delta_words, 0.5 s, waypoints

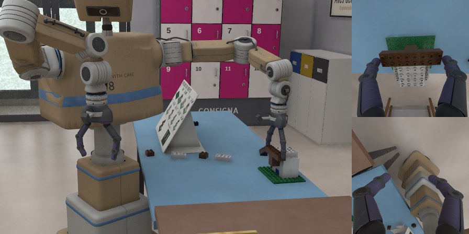R -220 413 1191, -1 100 0, -96 0 28, 78, tips 0 -49 146, 0 45 146. L 388 519 1575, 0 100 0, -20 0 98, 126, tips 0 74 146, 0 -71 148. Base. Camera 629, 0 24 97, 100 -1 0

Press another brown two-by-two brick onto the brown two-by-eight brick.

R right 44 down 124 away 30 cw 18 close 28t500516500i500485500 L left 28 up 49 near 11 tipaway 0t500502500i500498499
